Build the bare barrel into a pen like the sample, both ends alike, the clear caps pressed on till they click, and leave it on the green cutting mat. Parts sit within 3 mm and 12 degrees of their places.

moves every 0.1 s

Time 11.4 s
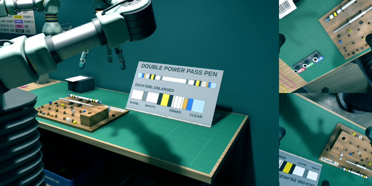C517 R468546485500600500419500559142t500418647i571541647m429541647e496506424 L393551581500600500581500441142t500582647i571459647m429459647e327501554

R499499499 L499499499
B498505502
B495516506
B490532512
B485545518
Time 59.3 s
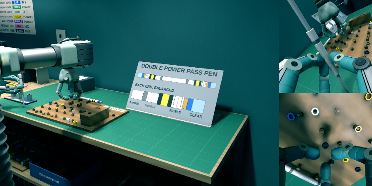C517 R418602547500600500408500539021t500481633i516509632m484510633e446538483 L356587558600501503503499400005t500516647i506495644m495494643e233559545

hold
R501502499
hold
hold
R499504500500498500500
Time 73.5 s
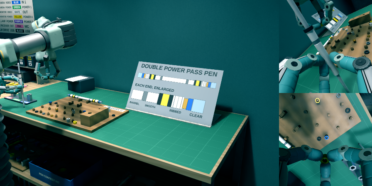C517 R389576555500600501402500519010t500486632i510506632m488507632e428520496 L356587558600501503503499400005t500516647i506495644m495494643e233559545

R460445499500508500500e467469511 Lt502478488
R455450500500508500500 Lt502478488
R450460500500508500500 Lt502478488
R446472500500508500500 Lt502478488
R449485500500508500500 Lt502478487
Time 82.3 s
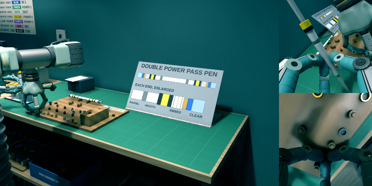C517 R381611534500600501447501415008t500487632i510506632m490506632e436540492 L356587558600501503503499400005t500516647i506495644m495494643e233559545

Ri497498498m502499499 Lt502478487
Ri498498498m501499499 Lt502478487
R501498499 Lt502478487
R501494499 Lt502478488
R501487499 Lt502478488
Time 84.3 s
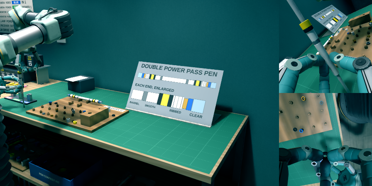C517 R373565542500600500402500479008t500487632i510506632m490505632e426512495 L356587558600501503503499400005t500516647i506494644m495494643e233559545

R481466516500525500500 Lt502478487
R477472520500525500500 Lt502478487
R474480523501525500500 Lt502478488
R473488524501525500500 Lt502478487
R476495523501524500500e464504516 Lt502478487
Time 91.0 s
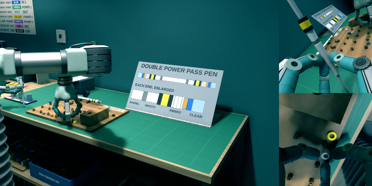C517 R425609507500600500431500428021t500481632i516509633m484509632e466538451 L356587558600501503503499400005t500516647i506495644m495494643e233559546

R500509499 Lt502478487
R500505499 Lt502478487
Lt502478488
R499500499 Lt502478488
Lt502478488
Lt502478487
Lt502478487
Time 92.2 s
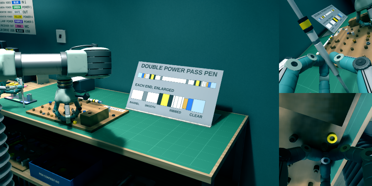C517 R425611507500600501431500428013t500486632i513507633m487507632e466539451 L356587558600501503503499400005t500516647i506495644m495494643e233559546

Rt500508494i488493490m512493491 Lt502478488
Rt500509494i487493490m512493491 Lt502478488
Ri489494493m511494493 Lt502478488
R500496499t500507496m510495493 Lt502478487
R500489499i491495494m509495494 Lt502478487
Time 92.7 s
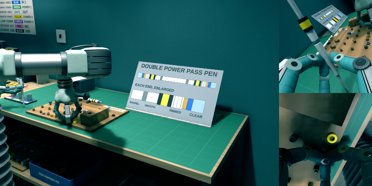C517 R425611507500600500431500428008t500488631i510506631m489506631e466539451 L356587558600501503503499400005t500516647i506495644m495494643e233559546

R499479500t500505497 Lt502478488
R497468502i493496494m507496495 Lt502478488
R489460508500504500500t500504497i493496495 Lt502478488
R477455516500509500500t500504498i494496496m506497496 Lt502478488
R465454525500516500500 Lt502478488
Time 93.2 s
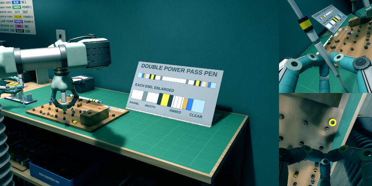C517 R420597510500600501427501432008t500487631i511506631m489506631e465533453 L356587558600501503503499400005t500516647i506495644m495494643e233559546

R458455530500520500500i494497496 Lt502478488
R454456532500523500500 Lt502478488
R454457533500524500500t500504498m505497497 Lt502478488
R454457533500524500500 Lt502478488
R454458533500524501500t500503498i495497496 Lt502478488
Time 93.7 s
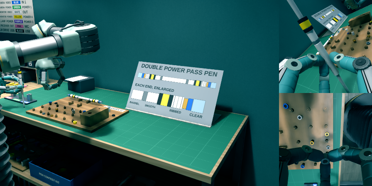C517 R402579524501600500409501459009t500487631i511506631m489506631e454524472 L356587558600501503503499400005t500516647i506495644m495494643e233559546

R454458533500524501500 Lt502478488
R454458533500524501500m505498497 Lt502478488
R454458532500523500500i495497497 Lt502478488
R454459532501523500500 Lt502478488
R453461533501523500500 Lt502478488
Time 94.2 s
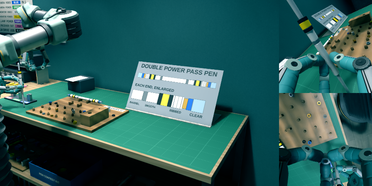C517 R383562538500600500400500492009t500487631i511506631m489506631e436514489 L356587558600501503503499400005t500516647i506495644m495494643e233559545

R451466535501524500500 Lt502478488
R450474536500524500500 Lt502478488
R450483535501524500500 Lt502478488
R455491532501523500500 Lt502478488
R463497526501522500500 Lt502478488
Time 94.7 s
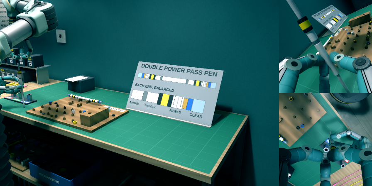C517 R362554552501600500403501525009t500487631i511506632m489506631e412507500 L356587558600501503503499400005t500516647i506494644m495494643e233559545

R474500519501517501500 Lt502478488i488513491
Lt502478488
R495500503501504501500 Lt502478488
Lt502478487
Lt502478487
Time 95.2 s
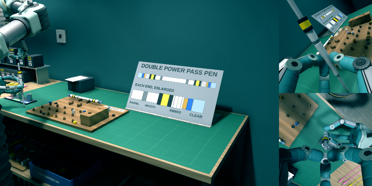C517 R357554556500600500407500537009t500487631i511506632m489506631e403508503 L356587558600501503503499400005t500516647i506495644m495494643e233560546

Lt502478488
Lt502478488
R500502498 Lt502478488
R501504498 Lt502478488
R501508498 Lt502478488
R501510499 Lt502478488i487513490
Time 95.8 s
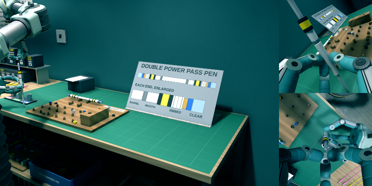C517 R357556556500600500407500537009t500487631i511506632m489506631e404509504 L356587558600501503503499400005t500516647i506495644m495494643e233560546

R501510499 Lt502478488
R501509499 Lt502478488
R500507499 Lt502478487
R500507498 Lt502478487
R500511499 Lt502478487i488512490
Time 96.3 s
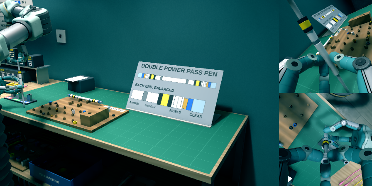C517 R357560556500600500407500537009t500487631i511506631m489506631e405511504 L356587558600501503503499400005t500516647i506495644m495494643e233559546

R500516499i494498496m504496497 Lt502478488i489512491
R500519499 Lt502478488i488512491
R500519499 Lt502478488
R500513499 Lt502478488
Rt500504497i494497496m506497496 Lt502478487
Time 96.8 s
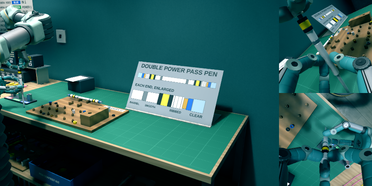C517 R357567556500600500407500537009t500487631i511506631m488505631e406516505 L356587558600501503503499400005t500516647i506494644m495494643e233559546

Lt502478488i488513490
Lt502478488
Rm507497496 Lt502478488
Rt500505497 Lt502478488i488512491
Rt500502499i497498498m504498498 Lt502478488
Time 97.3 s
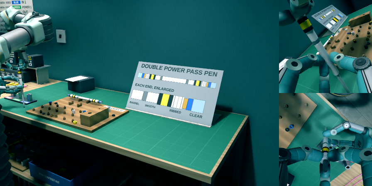C517 R357567556500600500407500537009t500487631i511506631m488506631e406517505 L356587558600501503503499400005t500516647i506495644m495494643e233559546

Rt500499500i499500500m500499500 Lt502478487
R501497498t500498500i501501500m499500500 Lt502478488i488513490
R501496498t500498500i502501500m498501500 Lt502478488
R501490498 Lt502478488
R501481498 Lt502478487
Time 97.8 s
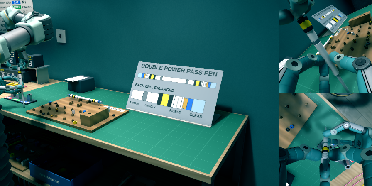C517 R357567556500600500407500537014t500484631i513507632m486506632e406516505 L356587558600501503503499400005t500516647i506495644m495494643e233560546

R506470495 Lt502478487
R516463490500498500500i501501500m499501500 Lt502478488
R531467483500497500500t500499500 Lt502478488
R546481477500496500500t500499501i501501501m499502501 Lt502478487
R553502474500495500500t500498501i501501501 Lt502478487
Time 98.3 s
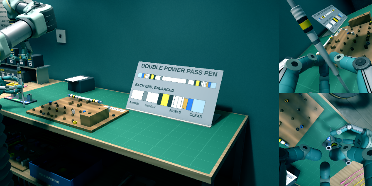C517 R365555552500600501406500534016t500484632i514508632m485507632e413508500 L356587558600501503503499400005t500516647i506495644m495494643e233560546

R554522475500495500500t500499501 Lt502478487
R549538477500495500500 Lt502478488
R544547479499495500500e544538483 Lt502478488
R541551480499495500500e540539482 Lt502478488
R539552481499495499500e536539481 Lt502478488
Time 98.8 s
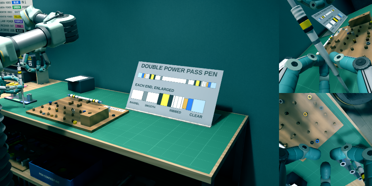C517 R385569543500600500404499527018t500483632i515508633m485508632e433519492 L356587558600501503503499400005t500516647i506495644m495494643e233559545

R539553482500495499500 Lt502478488
R537554482500495500500 Lt502478487
R535556483500495500500 Lt502478488
R530557485500495500500 Lt502478488
R523553489 Lt502478488
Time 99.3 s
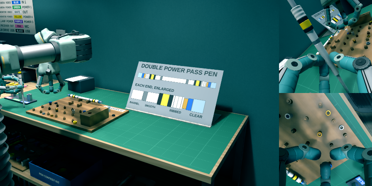C517 R400592537500600500402500521018t500483632i515508633m485509632e446534483 L356587558600501503503499400005t500516647i506495644m495494643e233559545

R514544493 Lt502478488
R507531496 Lt502478488
Lt502478488
Lt502478488
Lt502478488
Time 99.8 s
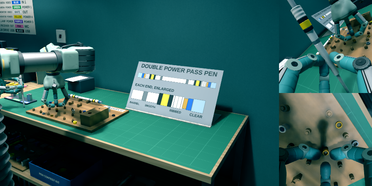C517 R404605535500600500402500519018t500483632i515508633m485509632e448542480 L356587558600501503503499400005t500516647i506495644m495494643e233559545

Lt502478488
Lt502478488m509513491
R500500499 Lt502478488
R500504500 Lt502478488
R500509500 Lt502478487
R500512500 Lt502478487
R500512500 Lt502478487
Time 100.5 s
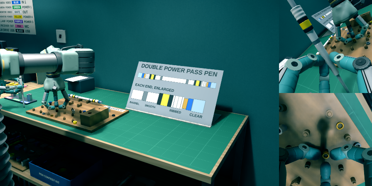C517 R404608535500600500402500519018t500483632i515508633m485509632e448544480 L356587558600501503503499400005t500516647i506495644m495494643e233559545

R500508500 Lt502478487
R500504499 Lt502478488
Lt502478488
Lt502478488
Lt502478488
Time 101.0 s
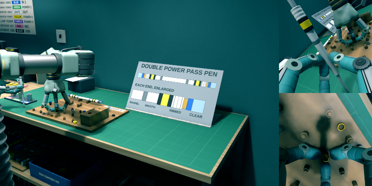C517 R404610536500600500402500519018t500483632i515508633m485509632e448545480 L356587558600501503503499400005t500516647i506495644m495494643e233559545

R500499499 Lt502478487
Rt500505500i496498500m504498500 Lt502478487
Lt502478487
Rt500505500i496497500m504498500 Lt502478488
Rt500501499i498499498m502499498 Lt502478488
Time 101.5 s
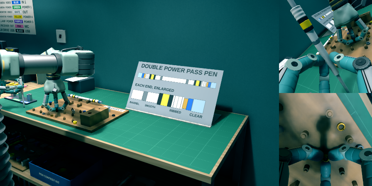C517 R404610536500600500402500519010t500487633i511507633m488507633e448545481 L356587558600501503503499400005t500516647i506495644m495494643e233559545

Rt500505496i492496494m507496494 Lt502478488
Rt500509494i487493490m512493490 Lt502478488
Rt500509493i487493490m513493490 Lt502478487
Rt500508495i489493492m511494493 Lt502478487
Lt502478488
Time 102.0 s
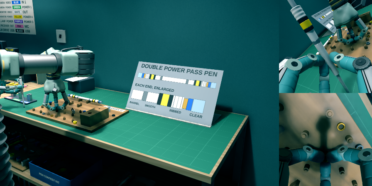C517 R404609536500600500402500519005t500489631i509505630m491505630e448545480 L356587558600501503503499400005t500516647i506495644m495494643e233559545

Ri490494493m510495494 Lt502478488
R500497499t500507495i491495493m509495494 Lt502478488
R500491499t500506496i491495494 Lt502478488
R499481499i492495494m508496495 Lt502478488
R498469500i493496495m507496495 Lt502478488
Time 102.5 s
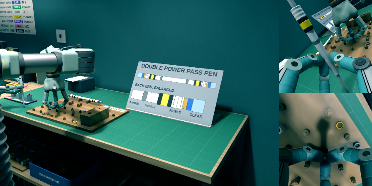C517 R404606536500600500402500519005t500489631i509505631m491505631e448543481 L356587558600501503503499400005t500516647i506495644m495494643e233559545

R493458502t500505496m507497496 Lt502478488
R483449506500502500500m506497496 Lt502478488m509512492
R474444510500503500500i494497496 Lt502478488
R467443513500504500500 Lt502478488
R465443515500505500500 Lt502478488
